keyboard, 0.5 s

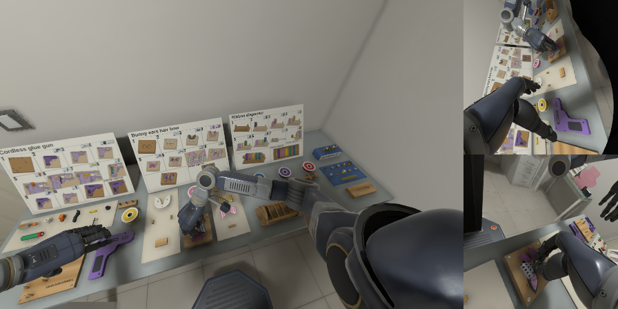R -139 633 205, 1 100 0, -67 0 -74, 4, tips 14 36 123, 24 54 125, 7 57 126, -10 41 57, -21 40 52. L -413 508 94, -23 95 21, -75 -4 -66, 96, tips 15 12 123, 21 -106 124, 4 -106 125, -13 -107 122, -28 -104 102. Base. Camera 687, 0 73 69, 100 0 0

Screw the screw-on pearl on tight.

R> d1 f1 e58 x4 ring -1 3 -1 little 0 1 -1
